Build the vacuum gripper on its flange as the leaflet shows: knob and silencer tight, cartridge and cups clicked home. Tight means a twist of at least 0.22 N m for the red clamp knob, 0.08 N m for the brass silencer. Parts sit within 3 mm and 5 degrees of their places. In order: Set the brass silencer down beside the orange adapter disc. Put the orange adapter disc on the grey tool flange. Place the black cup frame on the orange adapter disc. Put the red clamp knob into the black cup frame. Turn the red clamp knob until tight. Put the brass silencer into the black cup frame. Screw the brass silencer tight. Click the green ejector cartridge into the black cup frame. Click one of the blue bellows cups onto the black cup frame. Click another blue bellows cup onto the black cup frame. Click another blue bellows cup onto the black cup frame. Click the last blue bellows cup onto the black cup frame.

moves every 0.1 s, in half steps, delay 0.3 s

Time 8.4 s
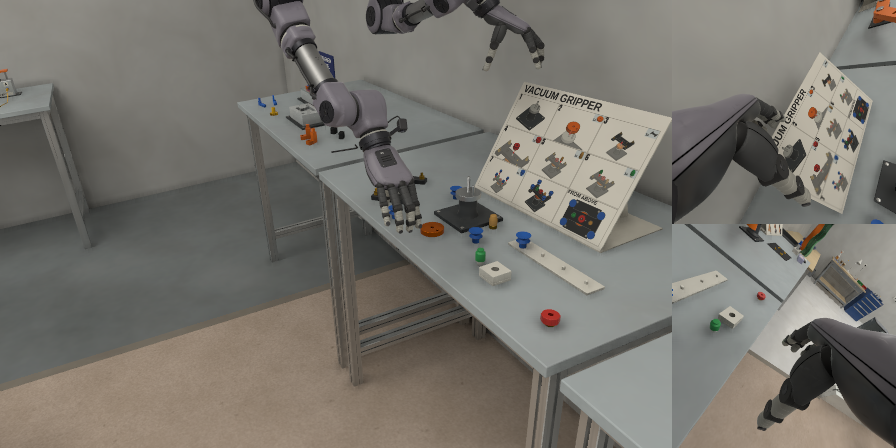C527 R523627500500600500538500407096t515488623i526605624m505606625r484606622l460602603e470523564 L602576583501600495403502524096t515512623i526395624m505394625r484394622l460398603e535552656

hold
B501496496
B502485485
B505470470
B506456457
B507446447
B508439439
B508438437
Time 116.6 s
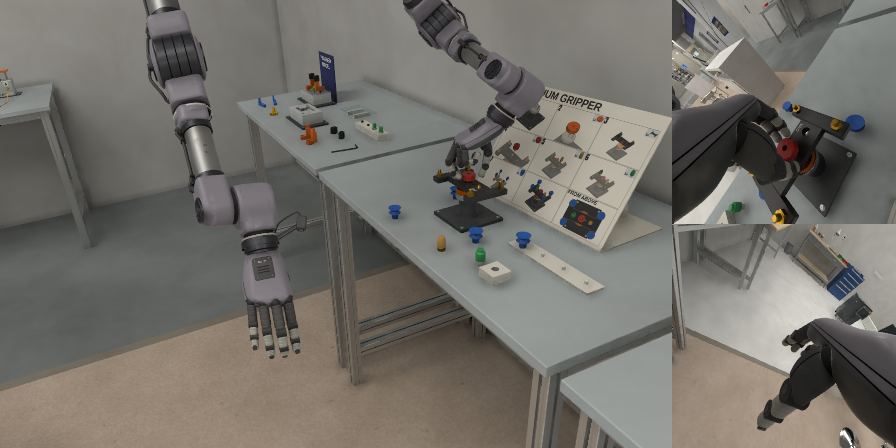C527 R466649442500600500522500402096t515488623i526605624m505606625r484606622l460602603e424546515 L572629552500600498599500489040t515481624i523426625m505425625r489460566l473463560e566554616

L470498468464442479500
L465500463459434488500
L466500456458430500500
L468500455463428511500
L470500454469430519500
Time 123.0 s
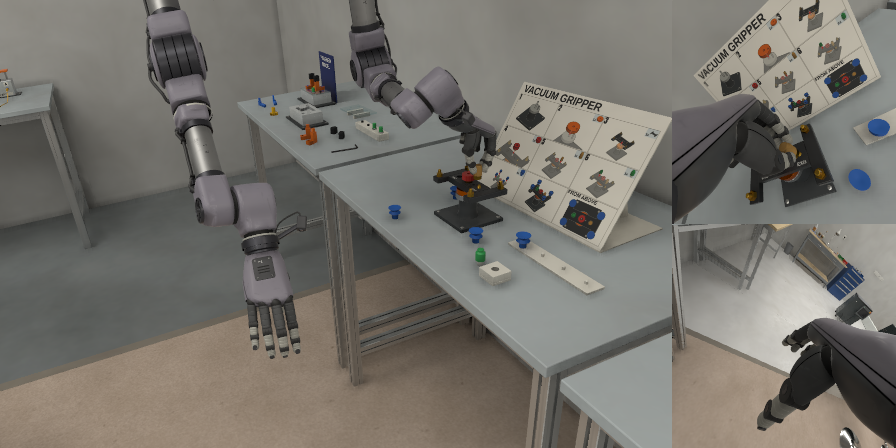C527 R466649442500600500522500402096t515488623i526605624m505606625r484606622l460602603e424546515 L574624541500600500415500448012t515467624i522440626m505440625r488457555l472460550e520574603

L501500497
hold
hold
hold
hold
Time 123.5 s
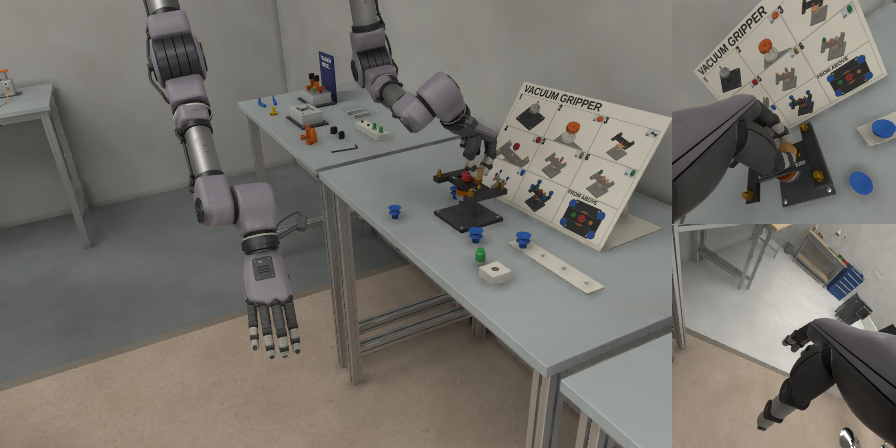C527 R466649442500600500522500402096t515488623i526605624m505606625r484606622l460602603e424546515 L574625541500600500415500448012t515467624i522440626m505440625r488457555l472460550e520574603

L501502502
L501504502497498499500
L502504504495498498500
L502504504492500497500
L500504504
L499506503497500499500
L499506498
L500506500
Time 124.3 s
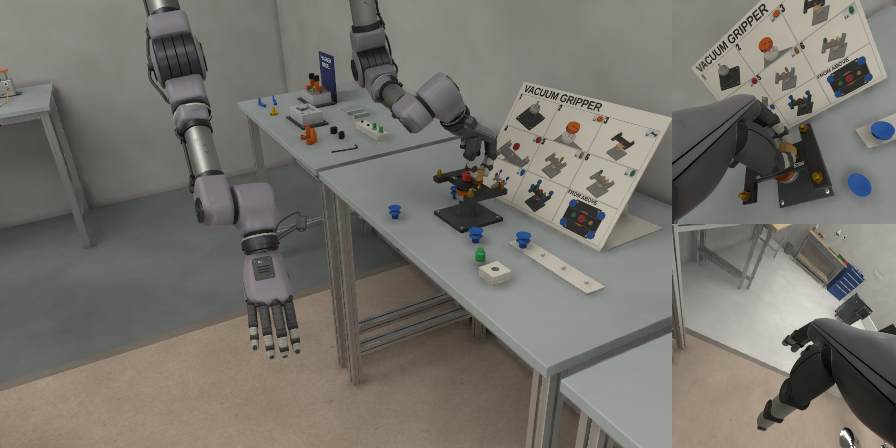C527 R466649442500600500522500402096t515488623i526605624m505606625r484606622l460602603e424546515 L574626541501600496415499447012t515467624i522440626m505440625r488457555l472460550e520574605

L500506500
L500508500
L500508500
L498500501
hold
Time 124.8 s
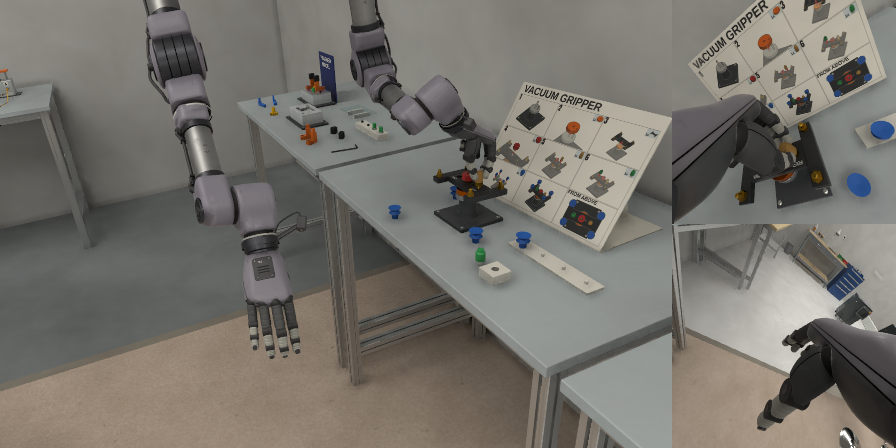C527 R466649442500600500522500402096t515488623i526605624m505606625r484606622l460602603e424546515 L574627541502600496415499447012t515467624i522440626m505440625r488457555l472460550e520574606

hold
hold
L500500500
hold
hold
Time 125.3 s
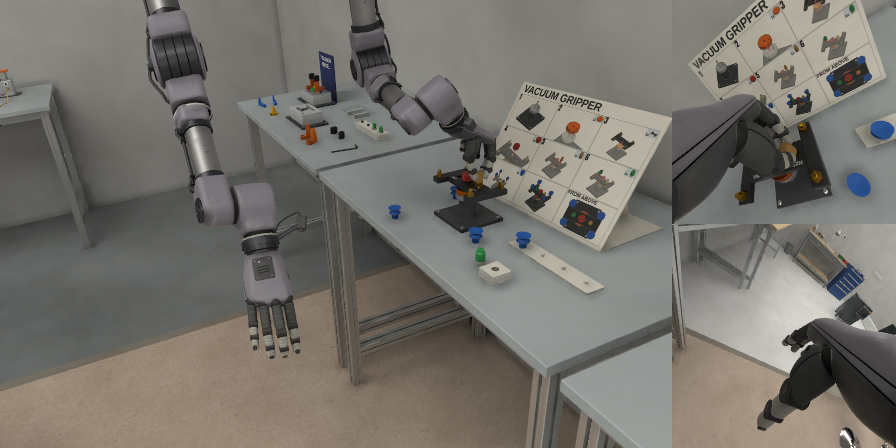C527 R466649442500600500522500402096t515488623i526605624m505606625r484606622l460602603e424546515 L574627541502600496415499447012t515467624i522440626m505440625r488457555l472460550e520574605

L500496500
L500494500
L500492500
L500492500
hold
hold
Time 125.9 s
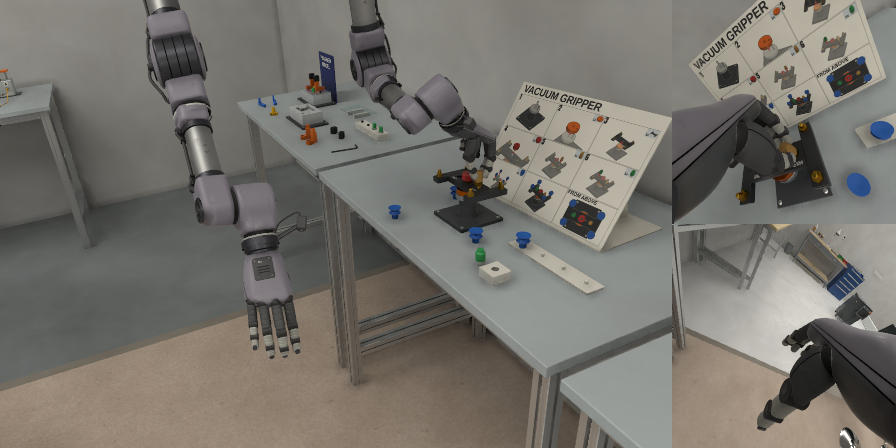C527 R466649442500600500522500402096t515488623i526605624m505606625r484606622l460602603e424546515 L574626541501600496415499447012t515467624i522440626m505440625r488457555l472460550e520574605

hold
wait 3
L503500501498500501500
hold
L503502501497500499500
L500502500496500500500
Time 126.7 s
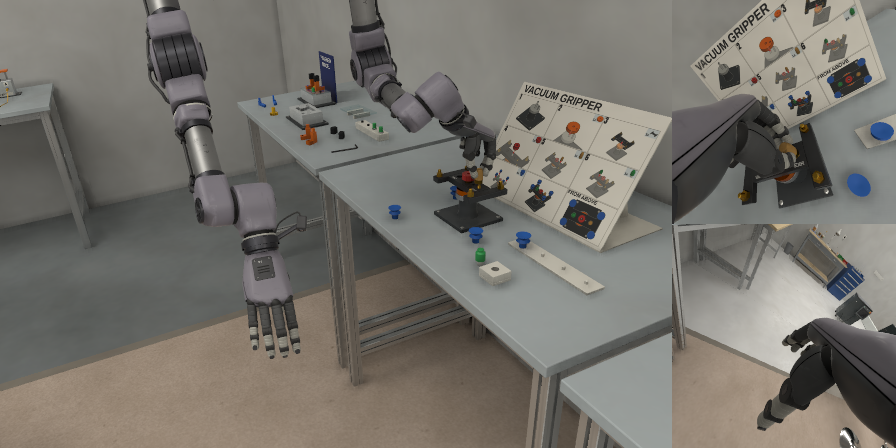C527 R466649442500600500522500402096t515488623i526605624m505606625r484606622l460602603e424546515 L574625541501600495415499447012t515467624i522440626m505440625r488457555l472460550e520574606

L500504500
L501506502
L500506500
L500506500
L500506500t502488497i499508497
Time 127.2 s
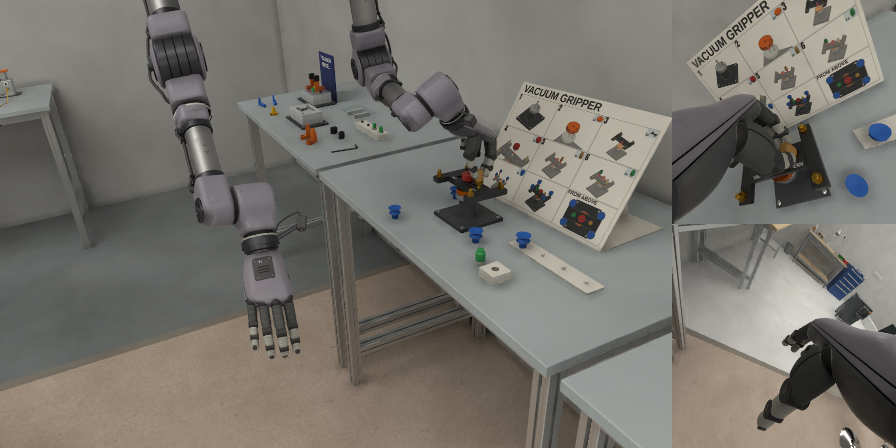C527 R466649442500600500522500402096t515488623i526605624m505606625r484606622l460602603e424546515 L575626541501600493415497447012t515467624i522440626m505440625r488457555l472460550e520574607

L500508500
L498508501
L500498500
hold
hold
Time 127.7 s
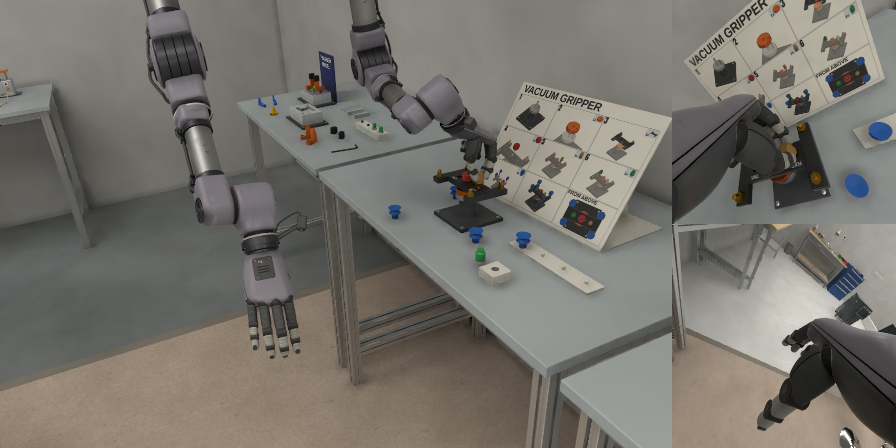C527 R466649442500600500522500402096t515488623i526605624m505606625r484606622l460602603e424546515 L575628542501600493415497447012t515467624i522441626m505441625r488457555l472460550e520574607

hold
hold
L500498500
hold
L500496500
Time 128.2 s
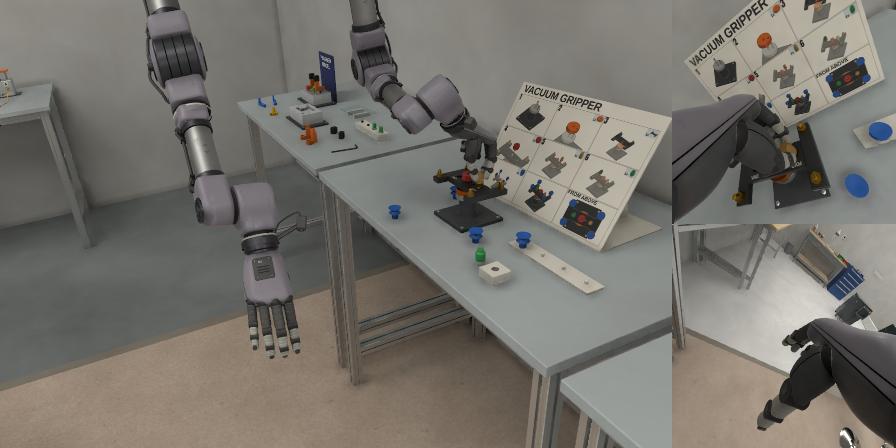C527 R466649442500600500522500402096t515488623i526605624m505606625r484606622l460602603e424546515 L575627541501600493415497447012t515467624i522441626m505441625r488457555l472460550e520574607

L500492500
L500490500
L500492500
hold
hold
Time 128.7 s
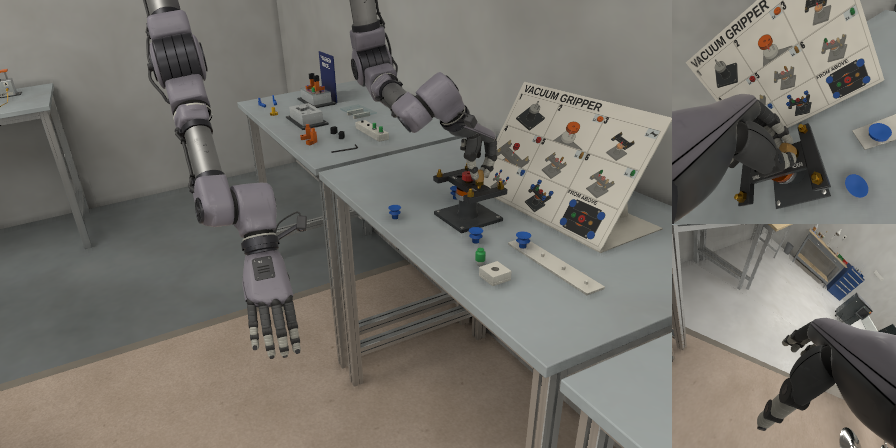C527 R466649442500600500522500402096t515488623i526605624m505606625r484606622l460602603e424546515 L575626541501600493415497447012t515467624i522441626m505441625r488457555l472460550e521574607

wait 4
L501500502
L499500503
L499502503498500501500
L499502503
L499504503
L500506500
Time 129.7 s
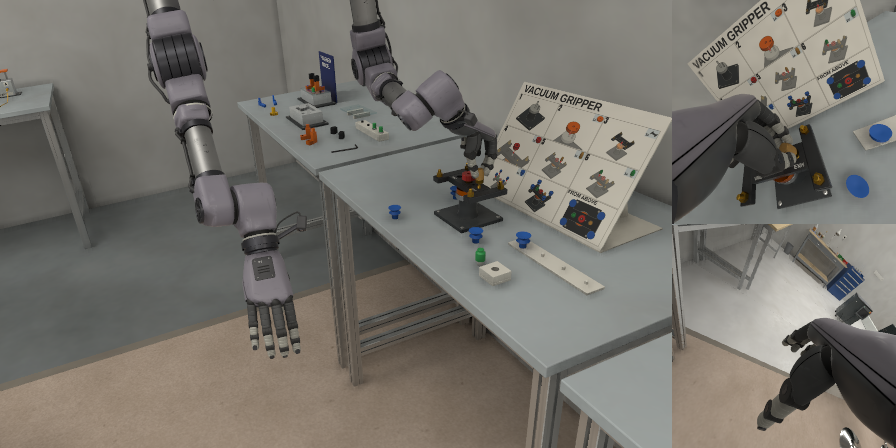C527 R466649442500600500522500402096t515488623i526605624m505606625r484606622l460602603e424546515 L575625542501600492415497447012t515467624i522441626m505441625r488457555l472460550e521574607

L500508500
L500506500
L500506500
L500506500
L499506498
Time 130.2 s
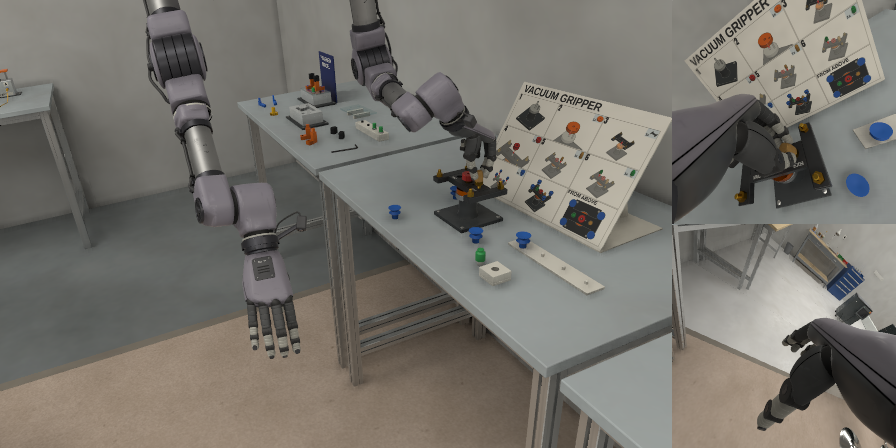C527 R466649442500600500522500402096t515488623i526605624m505606625r484606622l460602603e424546515 L575627542501600492415496447012t515467624i522441626m505441625r488457555l472460550e521574608

L499506498
L501500502
L499498503
hold
hold
hold
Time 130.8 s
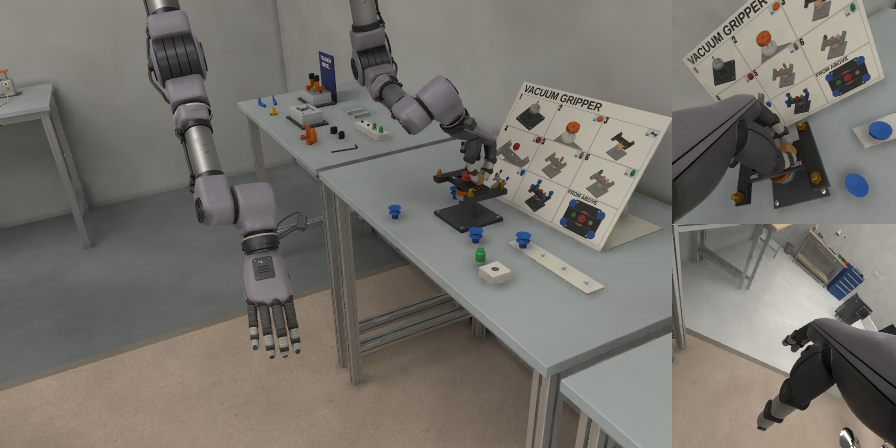C527 R466649442500600500522500402096t515488623i526605624m505606625r484606622l460602603e424546515 L575628542501600492415496447012t515467625i522441625m505441625r488457555l472460550e521574608

Lt500487496m500503499
Lt500485495i499509497m500504498
L499500503501504502500t501483495m500505498
L499500503501508502500t501483494
L499500503500516500500i499510496
L499500503500526500500
L499500503500550500500
L501500502500574500500
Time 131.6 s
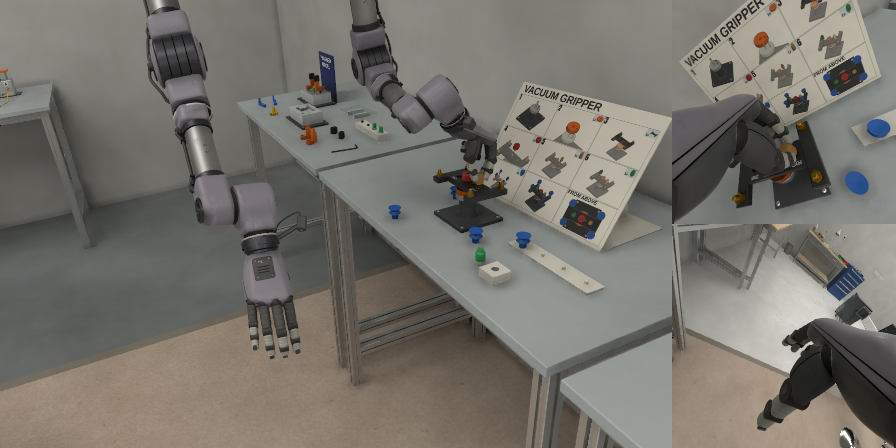C527 R466649442500600500522500402096t515488623i526605624m505606625r484606622l460602603e424546515 L575628542500600492413496451011t515467624i522440626m505441625r488457555l472460550e521574608

L501500502500594500500
L501500502500608500500
L499500503500616500500
L498498501498620501500
L498498501498618501500
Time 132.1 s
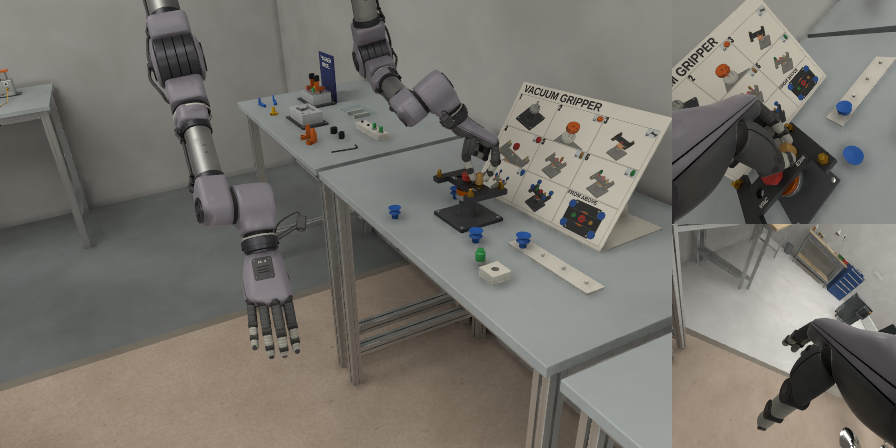C527 R465649442500600500522500402096t515488623i526605624m505606625r484606622l460602603e424546515 L574628542496600494400496507011t515467624i522441625m505441625r488457555l472460550e522572621

L498500501498618501500
L498500501498614501500
L500498500499608503500
L500498500499606503500
L500500500501608502500t503484495m500507497
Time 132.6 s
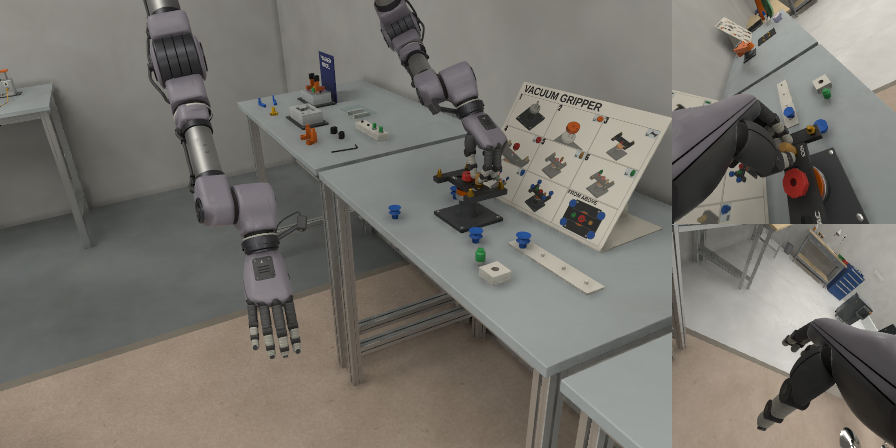C527 R466649442500600500522500402096t515488623i526605624m505606625r484606622l460602603e424546515 L574628542493600502464496593011t514466624i522440625m505440625r488457555l472460550e548556639

L500500500501608502500
L498498501501614502500
L498498501499618503500
L498498501499620503500
L498498501501616502500
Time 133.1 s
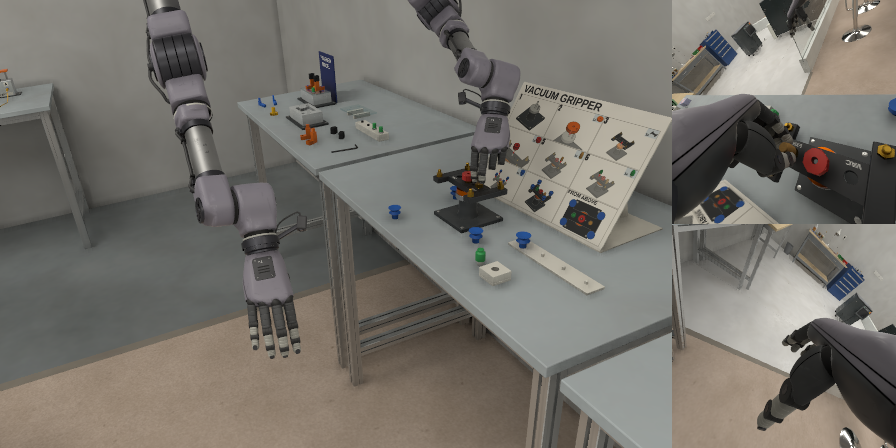C527 R466649442500600500522500402096t515488623i526605624m505606625r484606622l460602603e424546515 L574628542498600507555495584011t515466624i522440625m505440625r488457555l472460550e568547628

L497498499503616501500
L497498499503620501500
L499498498503620501500
L497498499503588501500
L497498499503544501500
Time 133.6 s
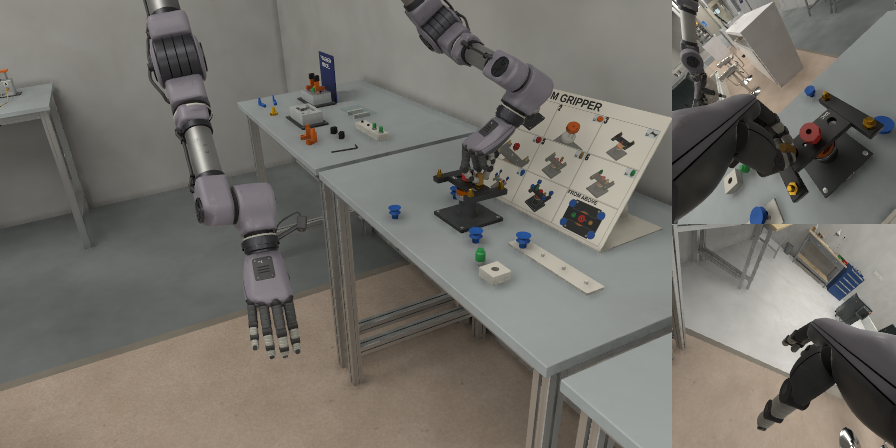C527 R466649442500600500522500402096t515488623i526605624m505606625r484606622l460602603e424546515 L575628542504600506600496506011t515467624i522441625m505441625r488457555l472460550e564557609

L497498499502512499500
hold
L500500500500500500500
hold
hold
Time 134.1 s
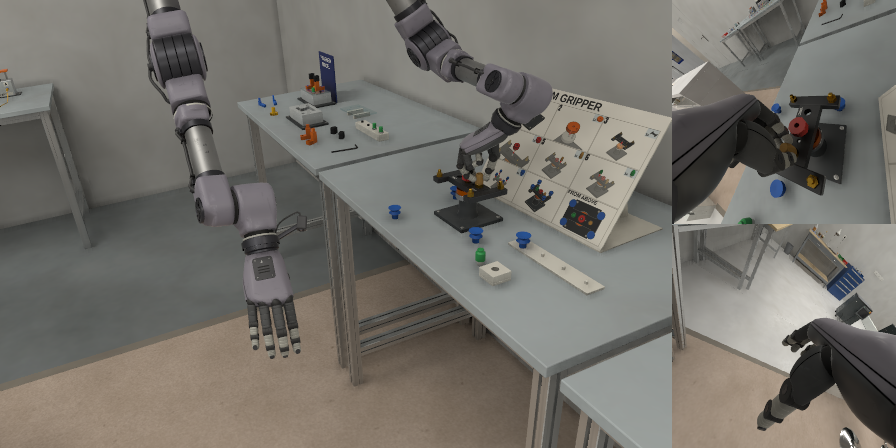C527 R466649442500600500522500402096t515488623i526605624m505606625r484606622l460602603e424546515 L575628542506600504590496456011t515467624i522441625m505441625r488457555l472460550e555563594

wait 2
L500498500500496500500t500490497i500505498m500503499
L497498499502492499500t500499500i500501500m500501500
L497498499502484499500t500501500i500499500m500499500
L499498498500474500500
L501500502496452502500t500500499i500499500m500499500
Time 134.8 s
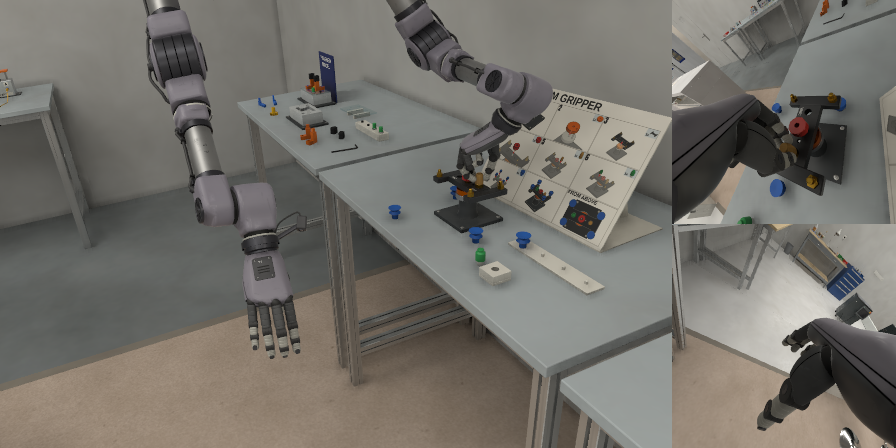C527 R466649442500600500522500402096t515488623i526605624m505606625r484606622l460602603e424546515 L575628542506600505591496459013t515468625i522440625m505441625r488457555l472460550e555563594

L501500502493428503500i500499500m500498500
L502500504493410503500t500504500i500496500m500495500
L501500502491398504500
L499500503490394502500r500501502l500501501
L499500503492392502500t500501500r500501505l500501504
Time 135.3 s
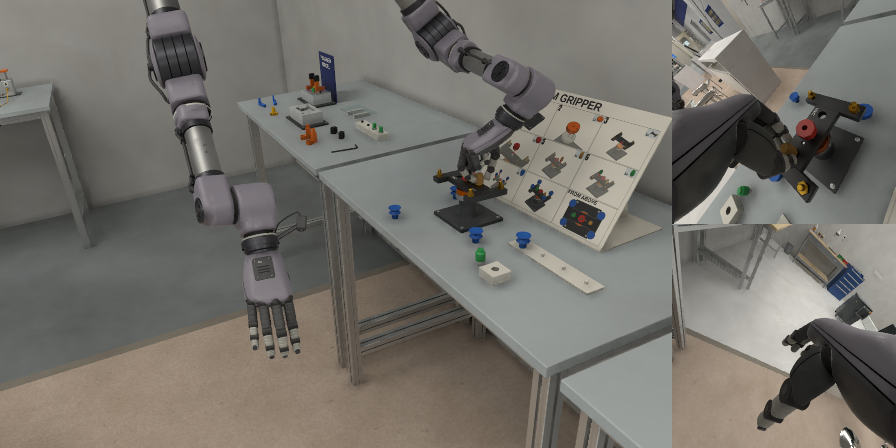C527 R466649442500600500522500402096t515488623i526605624m505606625r484606622l460602603e424546515 L575628542503600504600497507018t515470624i522438625m505438625r488457555l472460550e564557607

L498500501494390501500t500499500i500499500m500499500r500503506l501503505
L497500499496392500500r500502506l501502505
L497500499496394500500r500501505l500501505
L497498499496396500500r500500504
L496498497497400499500
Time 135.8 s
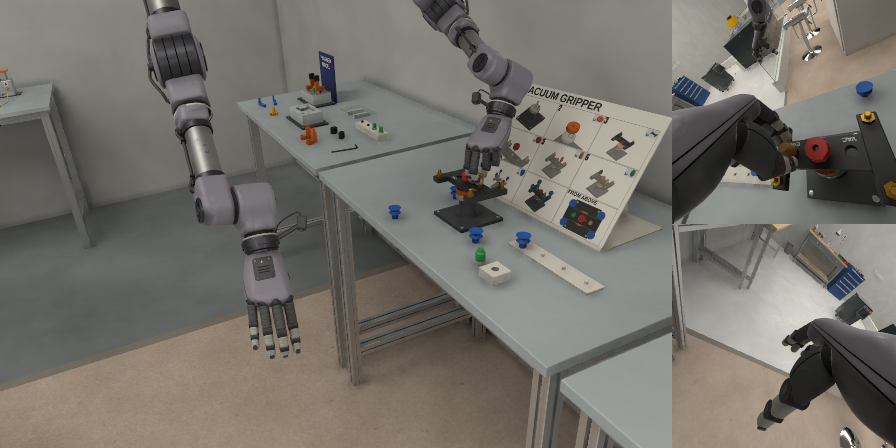C527 R466649442500600500522500402096t515488623i526605624m505606625r484606622l460602603e424546515 L574628542500600502561499579023t515473625i522435625m505435625r489460561l473462555e569547627

L498500496499398498500l500500501
L499502498498396496500
L499500498498392496500
L499500498500392496500
L501500497501394497500
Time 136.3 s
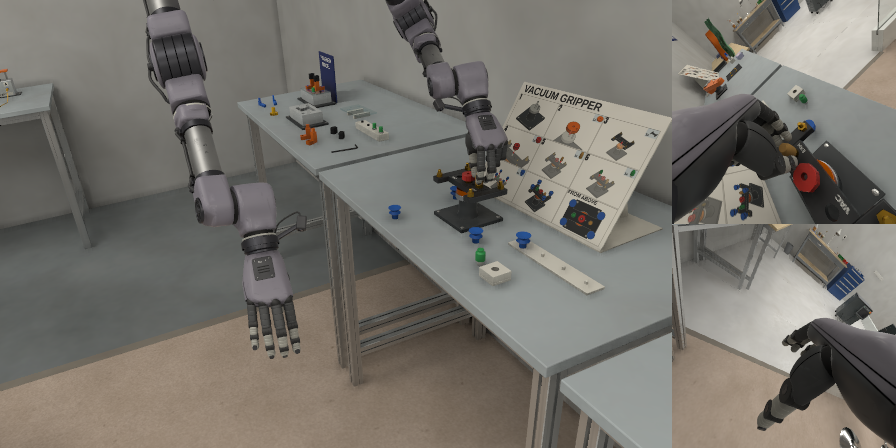C527 R466649442500600500522500402096t515488623i526605624m505606625r484606622l460602603e424546515 L574628542499600501475499597023t515472625i522434625m505435625r489460566l473463559e552554640

L501500497501394497500
L501500497501392497500
L501500497502392499500
L501500497504392498500
L502498499504392498500
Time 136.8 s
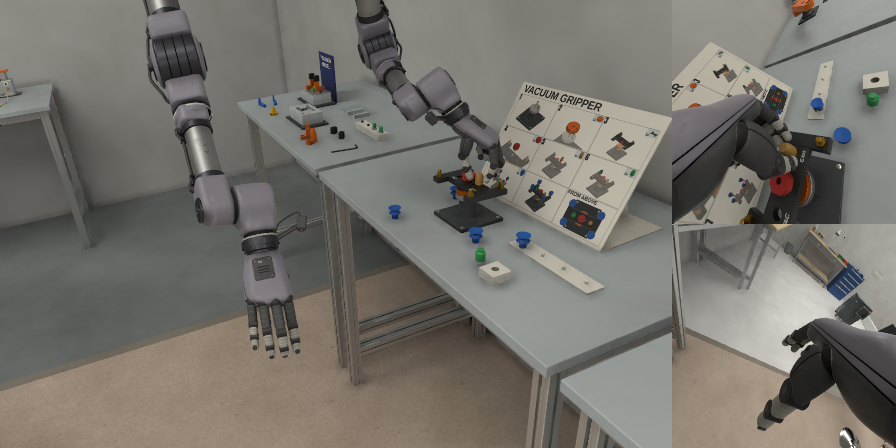C527 R465649442500600500522500402096t515488623i526605624m505606625r484606622l460602603e424546515 L574628541499600499404499527023t515472625i522434625m505435625r489460566l473463559e523570625

L502498499504394498500
L502498499502394499500
L502498499503394501500
L500498500504426500500
L501498502504466500500
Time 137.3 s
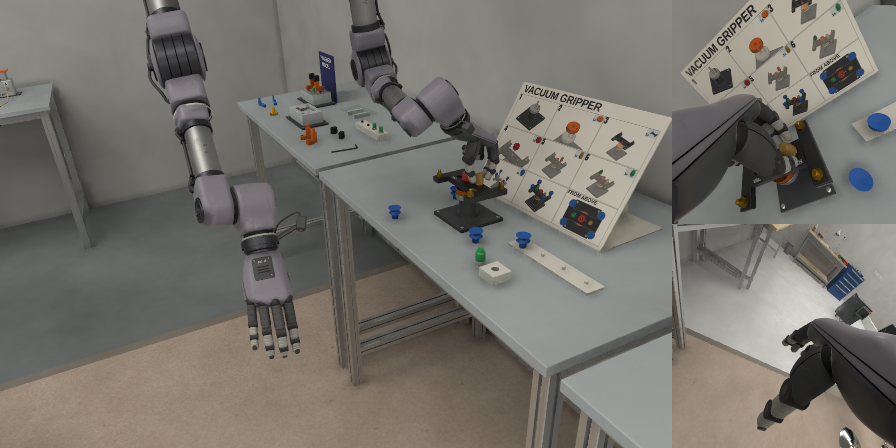C527 R466649442500600500522500402096t515488623i526605624m505606625r484606622l460602603e424546515 L575628541500600499422499437023t515472625i522434625m505435625r489460566l473463559e522574601

hold
hold
L501500497500504500500t500498500i500501500
L499500498500508500500t500495500i500505500m500504501
L498500501500516500500t500494500
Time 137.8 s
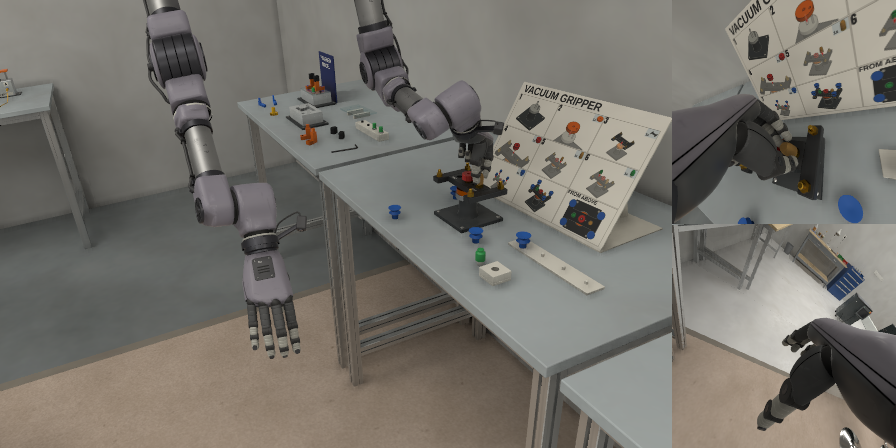C527 R466649442500600500522500402096t515488623i526605624m505606625r484606622l460602603e424546515 L575628541500600500447500415023t515472625i522434625m505435625r489460566l473463559e525573593

L500500500500528500500t500495500i499505500m500505500
L500500500500550500500t500499499i500501499m500501499
L498500501500572500500t501494498i500503499m500503498r500500499
L498500501500592500500t501489496i500506498m500506497r500500497l500500498
L498500501500602500500t501484495i499508498m500508497
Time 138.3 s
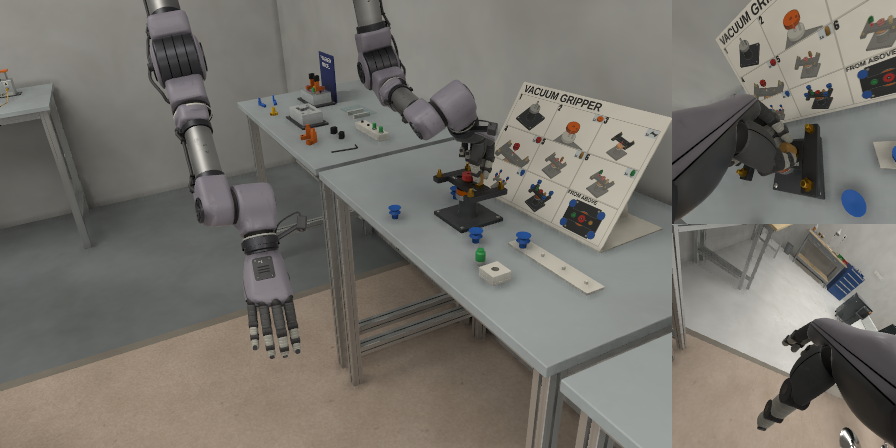C527 R466649442500600500522500402096t515488623i526605624m505606625r484606622l460602603e424546515 L575628541500600500430500429014t515467625i522438626m505438626r489460566l473463559e523574597

L498500501497606499500i499508497r500500497l500500497
L498500501497606499500r500500497
L500500500498608501500l500500498
L500500500498608501500r500500497l500500498
L501500502498608501500
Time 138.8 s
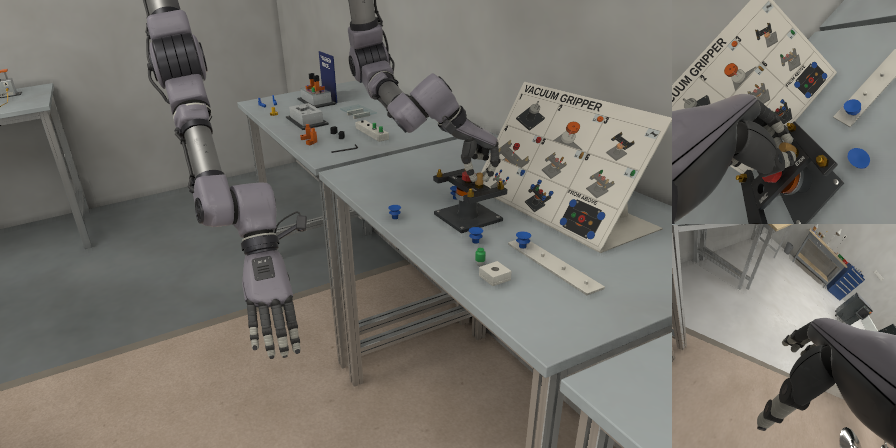C527 R466649442500600500522500402096t515488623i526605624m505606625r484606622l460602603e424546515 L574628541500600501400500498011t516465624i522440625m505439625r489460562l473463556e519573614

L501500502498608501500t501485495r500499497l500499498
L500500500498608501500
L500500500498608501500
L500500500498606501500r500499499l500499498
L502500499499604503500
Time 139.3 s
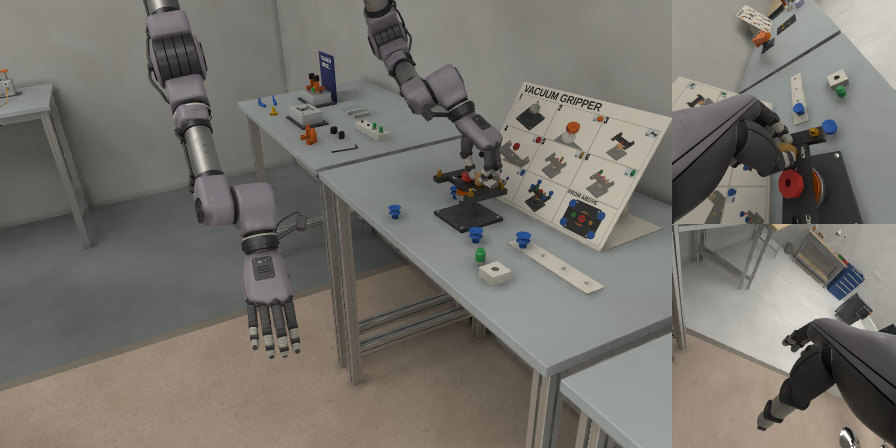C527 R466649442500600500522500402096t515488623i526605624m505606625r484606622l460602603e424546515 L574628542501600501448499585011t515466624i522440624m505439625r488459557l473462553e539561638

L502500499499602503500
L502500499499600503500i500506498r500499499l500499499
L502500499502602504500
L501500497502604504500
L501500497500608504500
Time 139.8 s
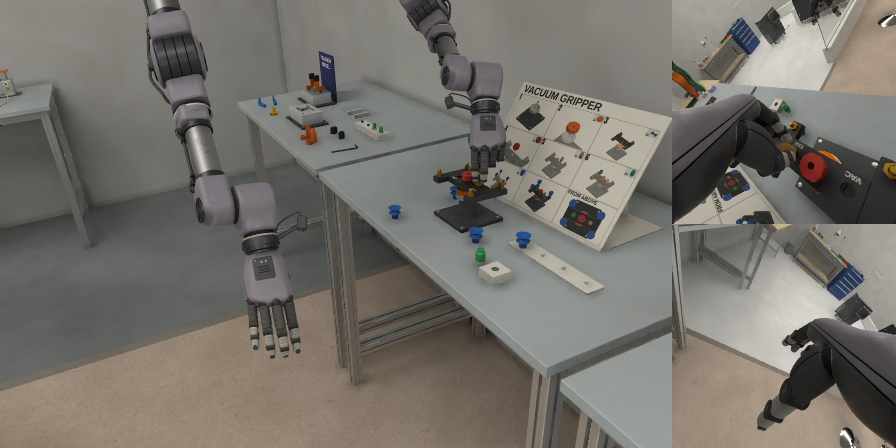C527 R466649442500600500522500402096t515488623i526605624m505606625r484606622l460602603e424546515 L574628542502600500537499593011t515466624i522440624m505440625r488458556l472461551e565547635

L501500497499610503500
L500500496501606502500
L500500496503608501500
L498500496503608501500
L498500496503606501500
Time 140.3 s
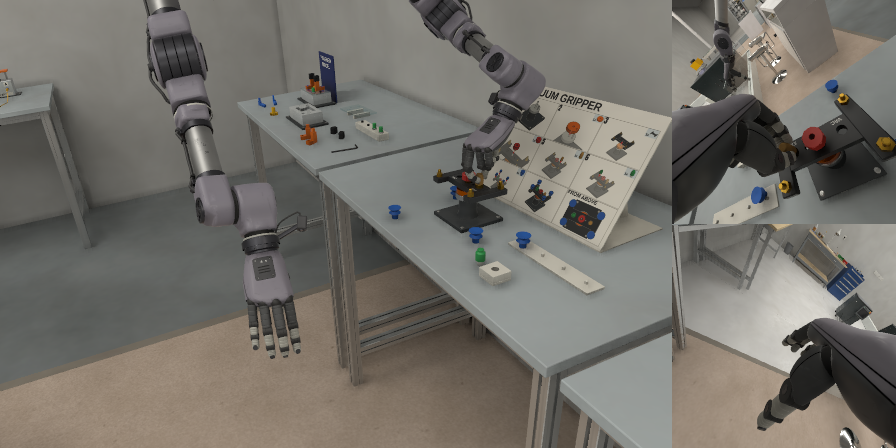C527 R466649442500600500522500402096t515488623i526605624m505606625r484606622l460602603e424546515 L575628542501600499597499525011t516466624i522440624m505440625r488457556l472460551e567553615

L498500496503574501500t499485494
L496498497503532501500
L496500497503508501500
hold
hold
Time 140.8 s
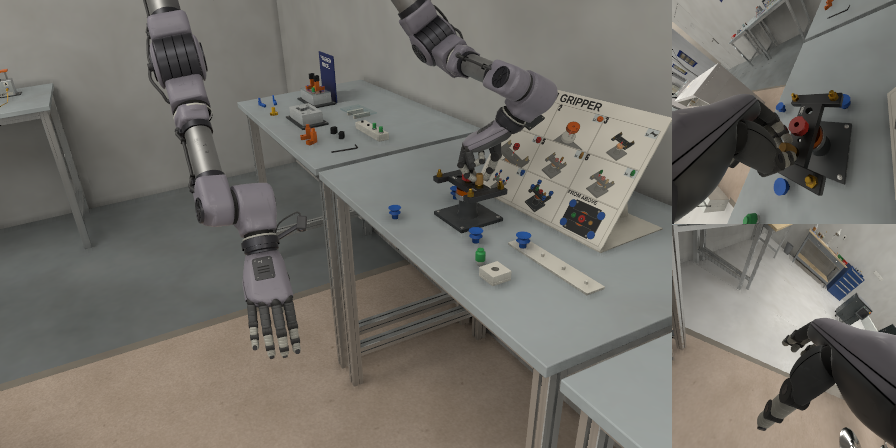C527 R466649442500600500522500402096t515488623i526605624m505606625r484606622l460602603e424546515 L575628542500600499591499458011t516466624i522440624m505440625r488457556l472460551e558561597

L499500498500500500500
hold
hold
L497500499
L500500500
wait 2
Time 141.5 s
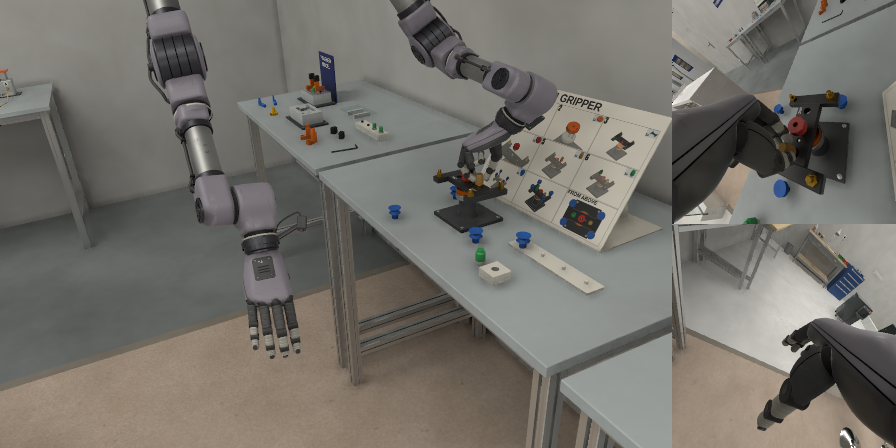C527 R466649442500600500522500402096t515488623i526605624m505606625r484606622l460602603e424546515 L575628542500600499590500456011t515466623i522440624m505439625r488457556l472460551e557562595

L499500498
hold
Lt500492497i500504499m500504498
L496500497500496500500t500499500i500501500m500501500
L495500498500488500500t500501500i500499500m500499500
L496500497500480500500
L497500499500464500500t500500499i500499500m500499500
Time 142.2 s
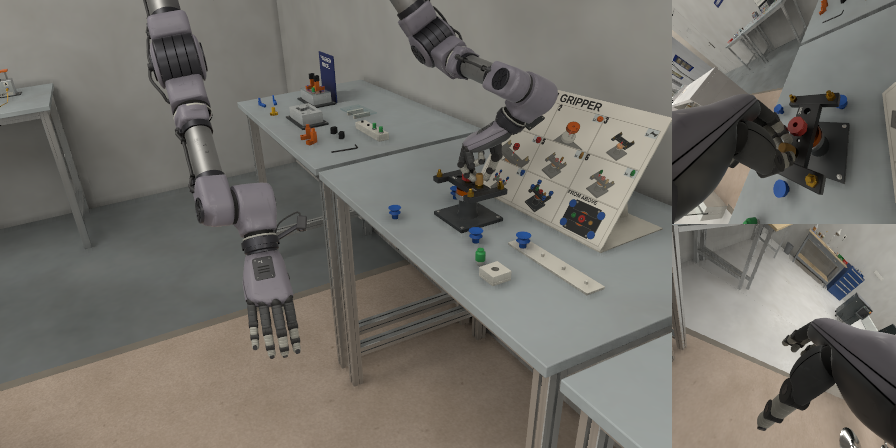C527 R466649442500600500522500402096t515488623i526605624m505606625r484606622l460602603e424546515 L575628542500600500590500456012t515466623i522440625m505439625r488457556l472460551e558562595

L498500501500442500500i500499500m500498500
L499500503500420500500t500501500i500498500m500497500
L499500503500404500500
L499500503498396501500i500499500
L499500503498394501500
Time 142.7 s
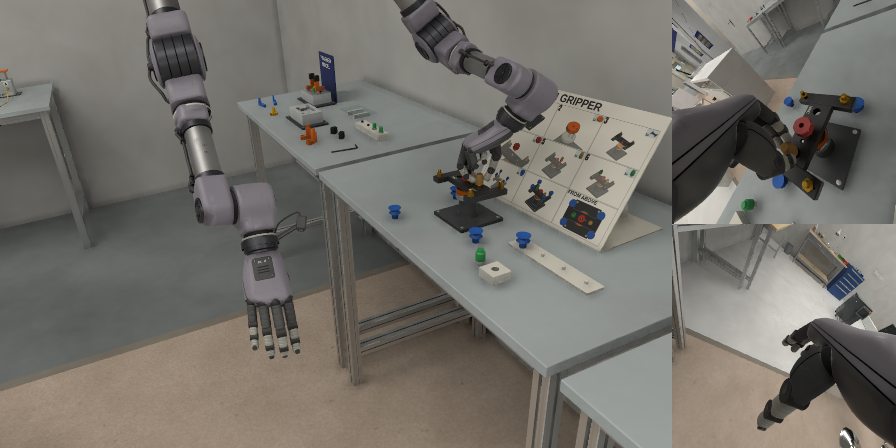C527 R466649442500600500522500402096t515488623i526605624m505606625r484606622l460602603e424546515 L575628542501600500599499488017t515469623i522438625m505437625r488457556l472460551e563558605

L499500503498392501500
L498500501496394502500t500501500r500501503l500501502
L497500499497394499500i500499500m500499500r500501505l500502505
L497500499497396499500t500502500i500498500r500501505l501502505
L496498497497398499500r500501506l500501505
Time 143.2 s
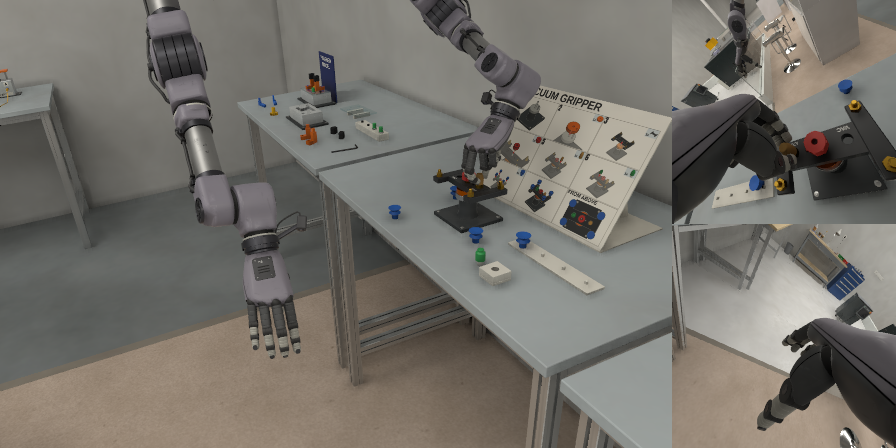C527 R466649442500600500522500402096t515488623i526605624m505606625r484606622l460602603e424546515 L574628542500600502569499572019t515470624i522436625m505435625r488457556l472460551e569546629

L499498498496398497500r500501505l500500504
L499500498498398496500r500501504l500500503
L499502498498396496500
L499500498498392496500
L501500497501394497500r500500501
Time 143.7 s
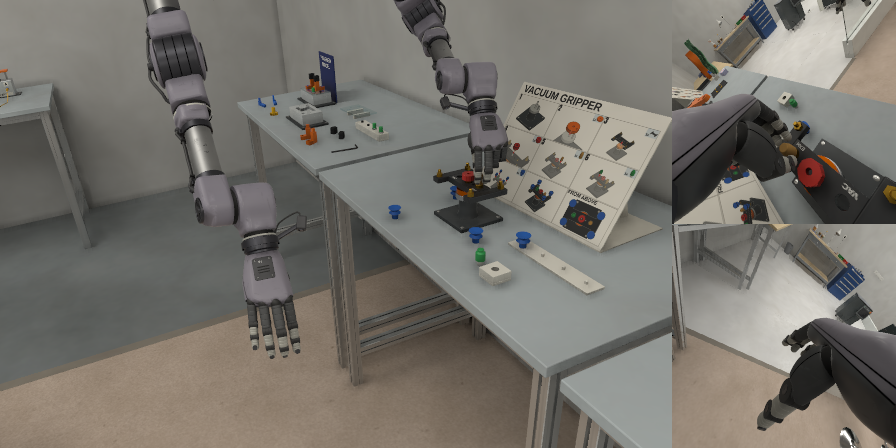C527 R466649442500600500522500402096t515488623i526605624m505606625r484606622l460602603e424546515 L574628542499600501485499599023t515472624i522435625m505434625r489459564l473462558e550555640

L501500497501390497500
L501500497501392497500
L502500499501392497500
L502500499504392498500
L502500499504392498500
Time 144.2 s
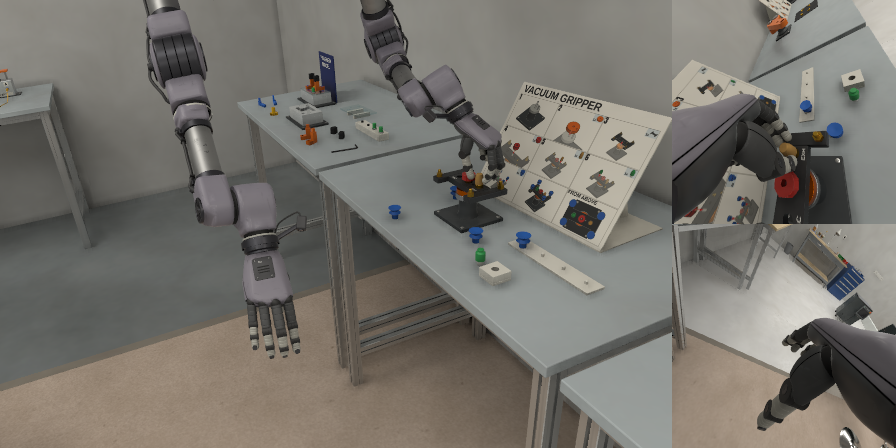C527 R466649442500600500522500402096t515488623i526605624m505606625r484606622l460602603e424546515 L574628541499600499411499546023t515472624i522434625m505434625r489460566l473462559e525569628

L502500499504392498500
L502498499502392499500
L502498499503392501500
L503498501504404500500
L503496501504442500500
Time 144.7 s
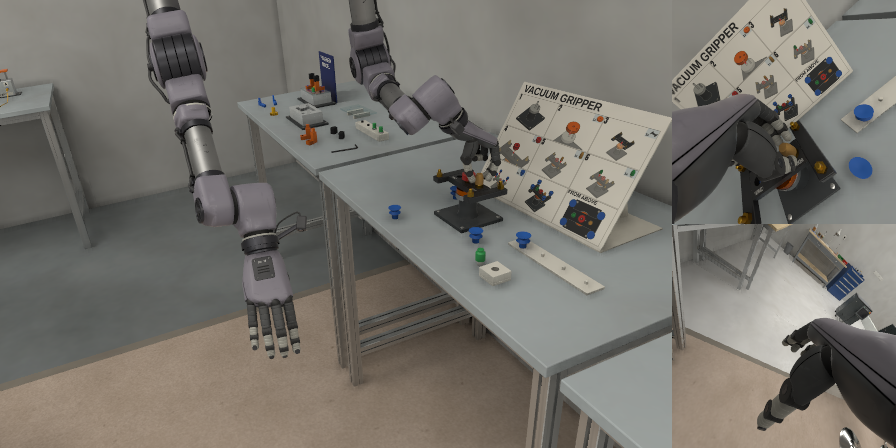C527 R465649442500600500522500402096t515488623i526605624m505606625r484606622l460602603e424546515 L575629541500600499411499455023t515472624i522434625m505434625r489460566l473462559e521574604

hold
hold
hold
L500500500500504500500i500501500m500502500
L500500500500508500500t500497500i500503500m500504500
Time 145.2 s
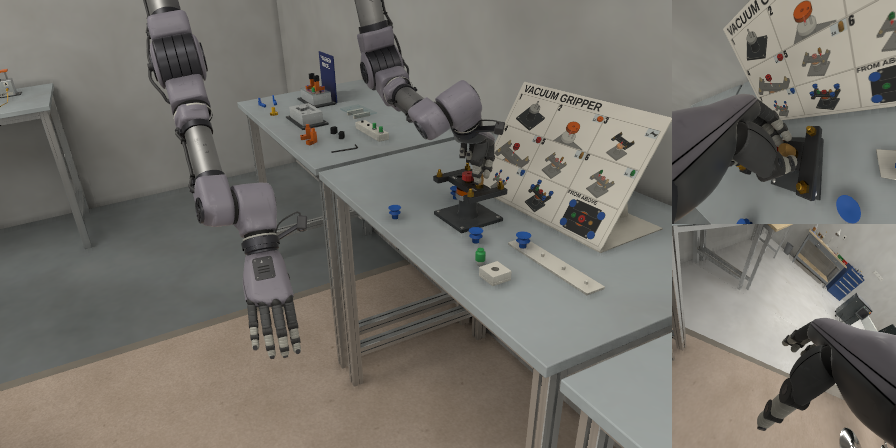C527 R466649442500600500522500402096t515488623i526605624m505606625r484606622l460602603e424546515 L575628541500600500447500415023t515472624i522434625m505434625r489460566l473462559e526573593

L498502501500516500500m500504500
L500500500500526500500i500503500m500505500
L498500501500550500500t500497500i500503500m500505500
L498500501500572500500t500498501i500503501m500499500
L498502501500590500500t500502501i500503501
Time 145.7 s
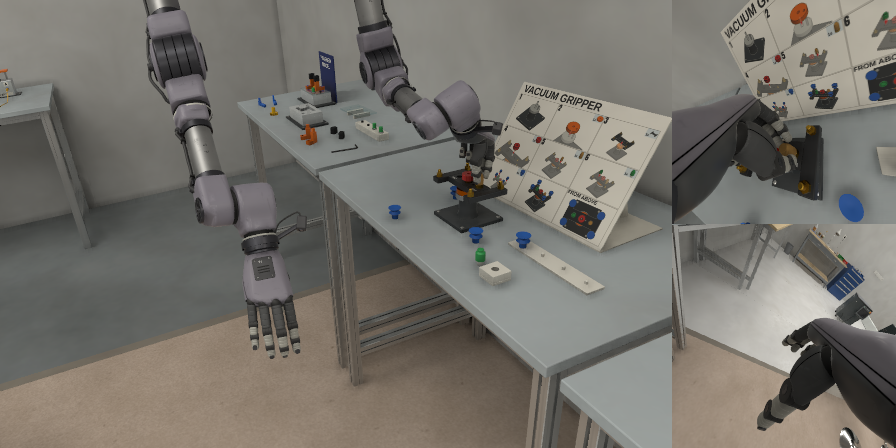C527 R466649442500600500522500402096t515488623i526605624m505606625r484606622l460602603e424546515 L575628541500600500440500420017t515469624i522437625m505438625r489460566l473462559e524574595

L500502500499600498500t500498499i500500499m500503499
L498500501499606498500t501490497i500503498m500507498r500500497l500500498
L498500501498606501500t502484495i500506497m500510497
L498500501498606501500t501485495r500500497l500500497
L501498502498608501500i499508497m500509496r500500497
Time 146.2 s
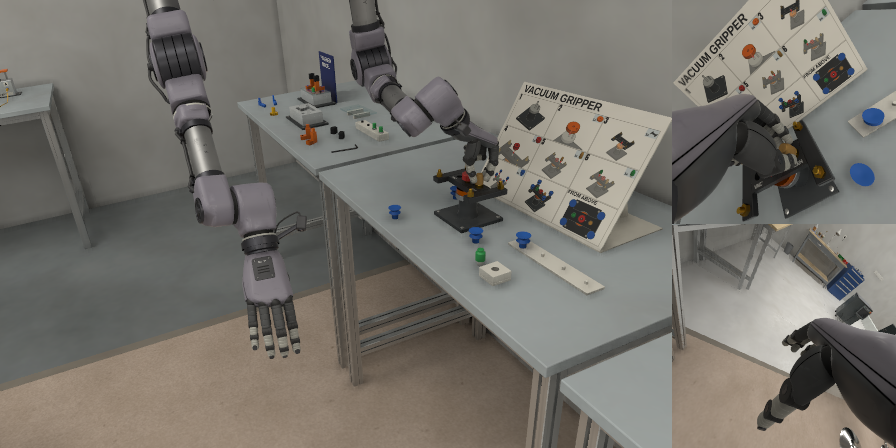C527 R466649442500600500522500402096t515488623i526605624m505606625r484606622l460602603e424546515 L575628541500600501402500480014t515469624i522440625m505440625r489460566l473462559e520573614

L500498500498608501500t500485495i499507498r500500497l500500498
L500500500498606501500r500500497l500500498
L501498502496608502500r500500497l500500498
L501498502497608504500
L501500502499606503500r500499497l500499498
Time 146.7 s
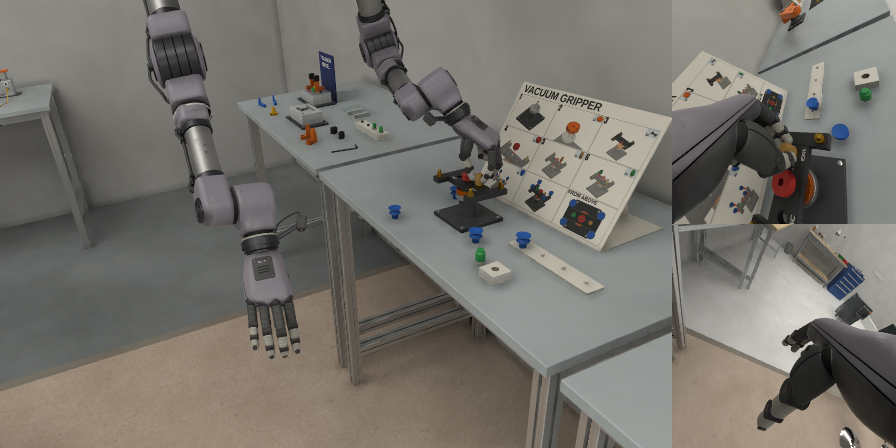C527 R466649442500600500522500402096t515488623i526605624m505606625r484606622l460602603e424546515 L574628541501600502426499567011t516467624i522441625m505441625r489460561l473462556e534564636

L501500502499602503500
L501500502501600502500
L504500503501600502500r500499499l500499498
L503500501501604502500
L503500501502604504500
